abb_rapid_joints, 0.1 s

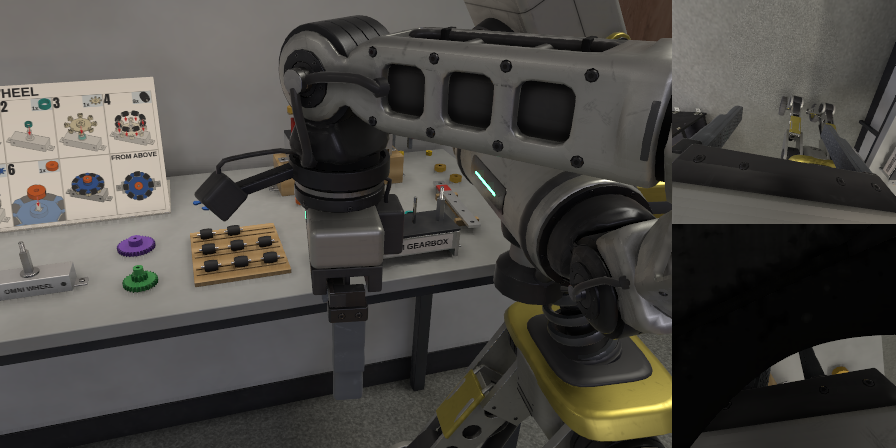R joints 74 107 -95 37 -71 82 -162, 52 -790 44, 0 0 -100, -100 0 0, 35. L joints -11 129 37 119 133 -88 46, 316 251 256, 0 0 -100, 0 -100 0, 110. Torso joints 367. Base. Camera 351 614 542, -8 -88 -46, -100 9 0
T_ROB_R: MoveAbsJ [74.0,107.1,-95.4,36.6,-70.5,81.7,-162.4], vmax, fine, tool0;
T_ROB_R: g_MoveTo 34.8;
T_ROB_L: MoveAbsJ [-11.3,128.9,37.4,119.2,133.5,-88.2,45.5], vmax, fine, tool0;
T_ROB_L: g_MoveTo 110.0;
Set_torso [367.1];
Set_base [0.0,0.0,0.0];

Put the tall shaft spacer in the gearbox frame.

T_ROB_R: MoveAbsJ [76.5,106.5,-101.4,36.6,-67.9,78.9,-162.6], vmax, fine, tool0;
Set_base [0.2,0.0,0.0];
